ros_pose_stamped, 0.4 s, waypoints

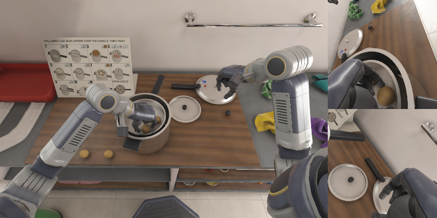R 457 -283 255, 0 0 -100, 97 26 0, 14, tips 15 26 125, 15 67 125, 7 44 74, -10 40 66, -21 39 60. L 412 14 143, -2 7 -100, -23 97 7, 24, tips 15 -20 125, 15 -73 126, 6 -44 71, -10 -40 61, -21 -39 56. Base. Head -9 54. Camera 105 -12 693, 57 -9 -82, -15 -99 0
right_pose: {position: {x: 0.4574, y: -0.2829, z: 0.2551}, orientation: {x: -0.609, y: -0.793, z: -0.001, w: 0.002}}
right_gripper: {position: 0.0143}
right_thumb: {thumb_x: 0.0148, thumb_y: 0.0262, thumb_z: 0.1249}
right_index: {index_x: 0.0152, index_y: 0.0673, index_z: 0.1255}
right_middle: {middle_x: 0.0066, middle_y: 0.0437, middle_z: 0.0738}
right_ring: {ring_x: -0.0099, ring_y: 0.0403, ring_z: 0.0661}
right_little: {little_x: -0.0211, little_y: 0.0387, little_z: 0.0596}
left_pose: {position: {x: 0.4125, y: 0.0145, z: 0.1428}, orientation: {x: 0.116, y: -0.993, z: -0.034, w: 0.004}}
left_gripper: {position: 0.0235}
left_thumb: {thumb_x: 0.0147, thumb_y: -0.0200, thumb_z: 0.1248}
left_index: {index_x: 0.0152, index_y: -0.0734, index_z: 0.1256}
left_middle: {middle_x: 0.0064, middle_y: -0.0437, middle_z: 0.0707}
left_ring: {ring_x: -0.0098, ring_y: -0.0401, ring_z: 0.0614}
left_little: {little_x: -0.0213, little_y: -0.0391, little_z: 0.0559}
base: {forward: 0.0000, left: 0.0000, turn_left: 0.000}
head: {pan: -0.148, tilt: 0.951}

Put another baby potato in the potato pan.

right_gripper: {position: 0.0144}
right_thumb: {thumb_x: 0.0146, thumb_y: 0.0262, thumb_z: 0.1249}
right_index: {index_x: 0.0152, index_y: 0.0667, index_z: 0.1247}
right_middle: {middle_x: 0.0065, middle_y: 0.0438, middle_z: 0.0740}
right_ring: {ring_x: -0.0099, ring_y: 0.0404, ring_z: 0.0663}
right_little: {little_x: -0.0208, little_y: 0.0387, little_z: 0.0597}
left_pose: {position: {x: 0.4126, y: 0.0141, z: 0.1443}, orientation: {x: 0.116, y: -0.993, z: -0.034, w: 0.004}}
left_gripper: {position: 0.0236}
left_thumb: {thumb_x: 0.0148, thumb_y: -0.0198, thumb_z: 0.1248}
left_index: {index_x: 0.0152, index_y: -0.0732, index_z: 0.1256}
left_middle: {middle_x: 0.0064, middle_y: -0.0436, middle_z: 0.0736}
left_ring: {ring_x: -0.0098, ring_y: -0.0401, ring_z: 0.0655}
left_little: {little_x: -0.0206, little_y: -0.0389, little_z: 0.0592}
head: {pan: -0.146, tilt: 0.951}
